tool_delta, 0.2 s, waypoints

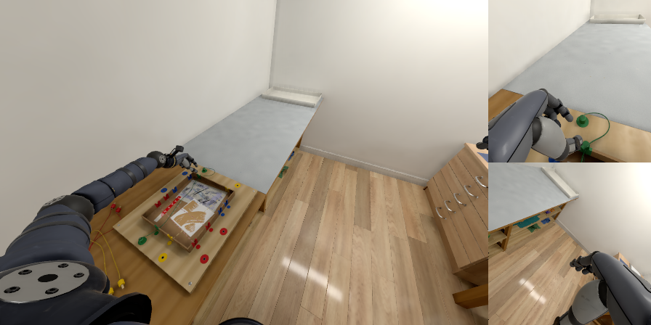R 430 166 195, 0 100 0, 34 0 94, 96, tips 15 -12 123, 21 106 124, 4 106 125, -13 107 122, -28 104 102. L -256 572 637, 54 84 9, 14 1 -99, 16, tips 17 -26 124, 15 -68 126, 7 -45 68, -10 -42 59, -21 -39 54. Base. Head 20 40. Camera 1445, 0 64 77, 100 0 0

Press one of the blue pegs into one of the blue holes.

R499500500 L492537482494488511500t499500500i500499500m500500502r500501504l500500503 B500500500
